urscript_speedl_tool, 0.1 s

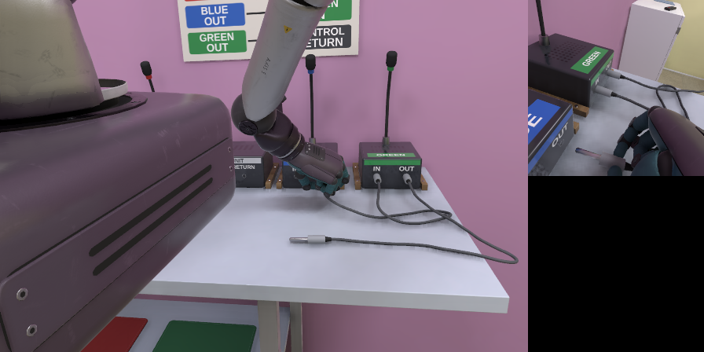R 106 306 798, 7 90 43, 99 0 -16, 2, tips 17 34 106, 18 57 108, 7 45 62, -10 43 55, -22 42 50. Base. Camera 328, -2 32 95, 100 5 0

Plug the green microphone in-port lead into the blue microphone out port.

speedl(in_tool([0.033, 0.003, 0.017, 0.00, 0.00, 0.00]), a=5)
rq_move(254)
set_thumb([0.000, 0.000, 0.000])
set_index([0.000, 0.000, 0.000])
set_middle([0.000, 0.000, 0.000])
set_ring([0.000, 0.000, 0.000])
set_little([0.000, 0.000, 0.000])
set_base([0.000, 0.000, 0.00])
